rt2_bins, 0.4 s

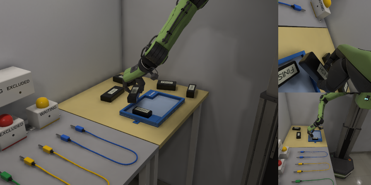R 172 -551 91, -36 -25 -90, 65 -76 -5, 20, tips 15 23 124, 15 70 125, 6 45 63, -10 43 56. Base. Camera 807 233 546, -59 -69 -42, -77 64 1

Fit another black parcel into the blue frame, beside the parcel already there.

0 125 131 122 122 120 77 242 128 128 128 128 128 128 128 128 128 128 128 128 128 128 128
